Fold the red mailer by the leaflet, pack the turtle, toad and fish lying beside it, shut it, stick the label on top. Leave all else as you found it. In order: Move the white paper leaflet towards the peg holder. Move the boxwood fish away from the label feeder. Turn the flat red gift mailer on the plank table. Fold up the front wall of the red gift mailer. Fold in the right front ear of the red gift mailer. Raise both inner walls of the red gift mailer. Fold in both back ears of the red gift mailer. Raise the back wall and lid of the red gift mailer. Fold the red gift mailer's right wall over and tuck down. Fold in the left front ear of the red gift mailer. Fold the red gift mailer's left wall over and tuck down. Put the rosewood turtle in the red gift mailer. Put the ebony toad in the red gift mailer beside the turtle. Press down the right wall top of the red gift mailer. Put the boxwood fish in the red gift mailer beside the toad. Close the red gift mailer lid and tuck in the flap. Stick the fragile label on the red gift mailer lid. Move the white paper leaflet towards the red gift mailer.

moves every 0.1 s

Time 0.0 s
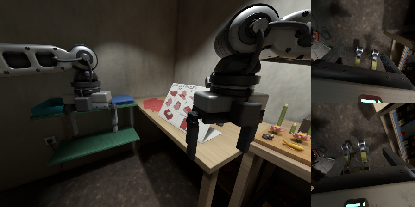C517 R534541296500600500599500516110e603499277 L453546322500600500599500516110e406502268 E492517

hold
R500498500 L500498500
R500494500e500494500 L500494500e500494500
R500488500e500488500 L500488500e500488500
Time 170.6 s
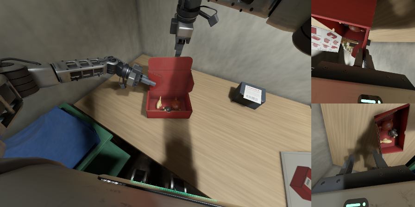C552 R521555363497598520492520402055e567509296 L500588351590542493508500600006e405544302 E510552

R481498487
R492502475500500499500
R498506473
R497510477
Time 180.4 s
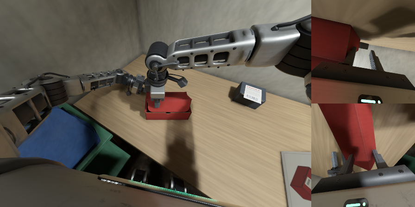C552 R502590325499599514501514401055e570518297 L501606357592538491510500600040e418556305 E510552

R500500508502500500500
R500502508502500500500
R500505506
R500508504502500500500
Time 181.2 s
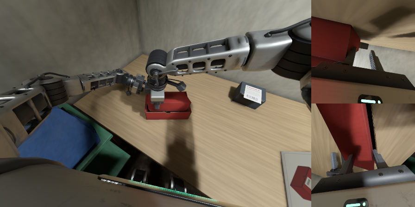C552 R502594326499598518502518402055e569520297 L501606357592538491510500600039e418556305 E510552

hold
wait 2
R500503502
R501505500
R501506498496500500500
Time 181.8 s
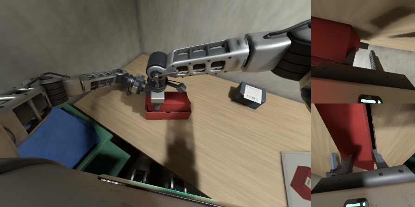C552 R502595326499598518502518402055e569521297 L501606357592538491510500600039e418556305 E510552

R500507498491500500500
R500509499489501500500
R500510499488500500500
R500510500490500500500
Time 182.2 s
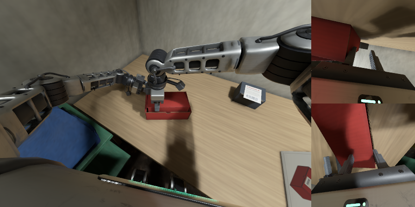C552 R502597325500600504502504400057e568524298 L501606357592538491510500600039e418556305 E510552

R500512501493500501500 L499500501
R500514501495501501500 L494495511
R501514501 L487488520500501500500
R501512500496500500507 L475480519
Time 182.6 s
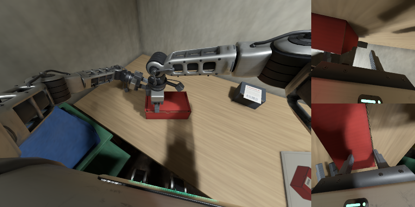C552 R502600325499600501501501400056e567526298 L497603362592538490511500599040e420555306 E510552

R501509500 L467475510
L467476505
R500502501 L475481502
R500490501 L486490501
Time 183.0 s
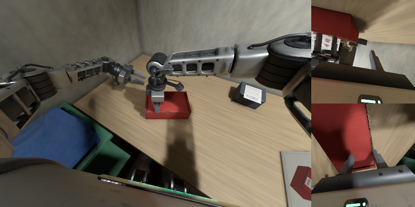C552 R502600324499600499501499400055e567527298 L485593364592538491510500599040e413550305 E510552

R500475501
R500467500
R500470500
R500483500
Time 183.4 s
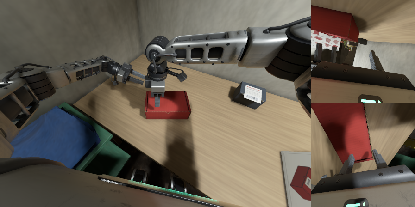C552 R502588325499600499501499400055e568521298 L484593364592538490510500599040e412549304 E510552

R500494500
hold
L500500500
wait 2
R514502501503502499475 L500499497500500501500
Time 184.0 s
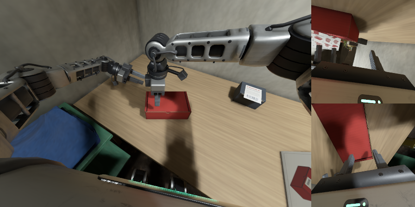C552 R502588324499600499501499400055e568520297 L484593364592538490510500599040e412549304 E510552

R530503502506504498500 L501498494500500502500
R542503502509506497500 L502497492500499503500
R548504502510507497500 L502497491500499504500
R550504503510507497500 L501497490500499504500
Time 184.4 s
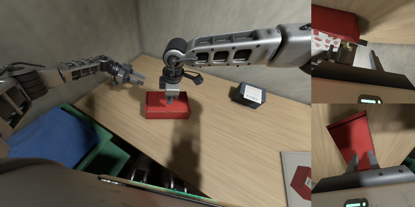C552 R516589325503600509495509401030e582518294 L485592361591541491510500600040e408547302 E510552

R551504503511507497500 L501496489501498504500
R552504503511507496500e535493480 L502495487501498505500
R552504502511507496500 L502495486500498505500
R552503503511507496500 L502496486500499505500
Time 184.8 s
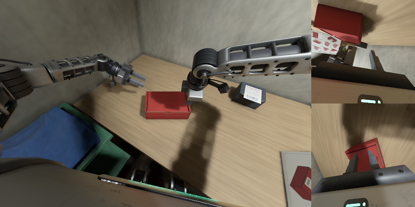C552 R541591327510596527484528405030e599516285 L486590355588548494507500600040e402543299 E510552

R552504503510507497500 L502496485500499505500
R552503503510507497500 L502495485500498505500e490485495
R552503502511507496500 L502494485500498505500e490485494
R552503502511508496500 L502495485500498506500
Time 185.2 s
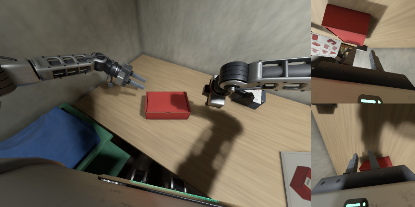C552 R564593329518590541476544414030e613517273 L487588349584554497504500600040e397538297 E510552

R552504502511508496500 L502496486500498506500
R552504502511507496500 L502495487501499505500
R552503502511507497500e519507468 L501496487500499505500
R552503501511507497500 L502496488500499504500
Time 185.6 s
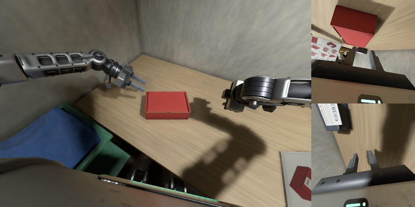C552 R587594330527581552469559425030e623521259 L487586343579561499501500600040e395533295 E510552

R552502502511507496500 L502496489500499504500
R552503502510507496500e513516468 L501497491500499504500
R549502501510507497500 L501497492500499503500
R542502500509506497500 L501498493500499502500
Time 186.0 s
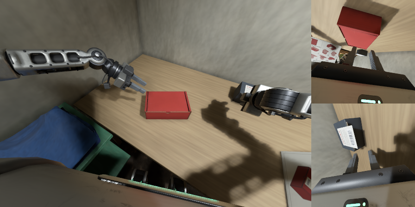C552 R610595331537570561465571439030e629526245 L488584339576566500499500600040e393530293 E510552

R531501501507504498500 L501497494500499502500
R517501501504502499500
R505500500 L500500499
hold
